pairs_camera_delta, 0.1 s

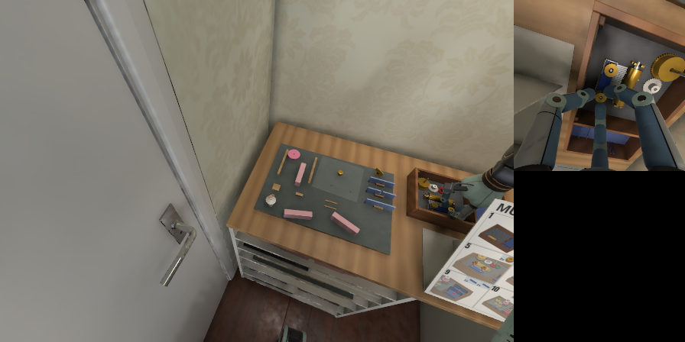R 588 115 703, 0 58 82, 56 -68 48, 18, tips 0 -16 146, 18 6 146, -14 10 145. Base. Camera 699, 0 -58 -82

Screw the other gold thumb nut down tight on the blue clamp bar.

position x=+0 y=+2 z=+2 rotation rx=+0.0 ry=-7.2 rz=-10.2 grip=-7 thumb thumb_x=+0 thumb_y=+3 thumb_z=+1 index index_x=-5 index_y=+1 index_z=+1 middle middle_x=+1 middle_y=-3 middle_z=+1 | base forward=+0 left=+0 turn_left=+0.0
